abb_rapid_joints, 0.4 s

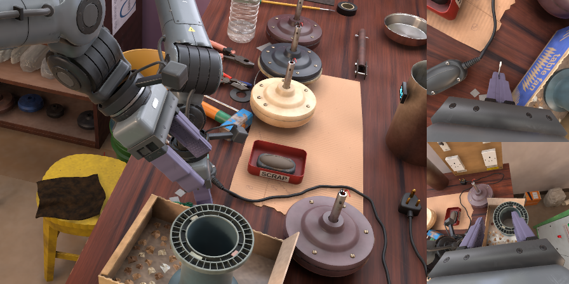R joints 111 49 -114 126 -58 -35 -26, 543 -197 266, 70 6 -71, 9 -100 0, 60. L joints 74 -1 -99 65 -68 -25 -10, 539 -45 25, 27 0 -96, 28 -96 8, 2. Torso joints 487. Camera 642 -721 782, -11 74 -66, 97 23 9
T_ROB_R: MoveAbsJ [110.5,49.5,-113.7,125.7,-57.9,-35.4,-25.9], vmax, fine, tool0;
T_ROB_R: g_MoveTo 59.5;
T_ROB_L: MoveAbsJ [73.9,-0.6,-99.3,64.9,-67.7,-24.7,-10.0], vmax, fine, tool0;
T_ROB_L: g_MoveTo 1.8;
Set_torso [487.1];

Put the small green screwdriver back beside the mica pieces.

T_ROB_R: MoveAbsJ [110.5,49.4,-113.7,125.6,-58.0,-35.3,-25.9], vmax, fine, tool0;
T_ROB_L: MoveAbsJ [73.2,-0.8,-99.8,64.1,-66.6,-24.7,-10.8], vmax, fine, tool0;
T_ROB_L: g_MoveTo 21.8;
